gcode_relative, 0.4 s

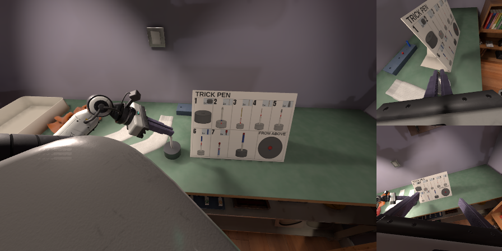R 366 -139 504, 58 57 -58, 46 -82 -34, 128. L 351 403 146, 68 -30 -67, -41 -91 0, 9. Head 46 43. Camera 127 60 555, 50 53 -68, 72 -69 0

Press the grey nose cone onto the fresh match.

T2 G91 G1 X0.3 Y-0.1 Z-4.8 A0.0 B0.0 C0.0 S0.0
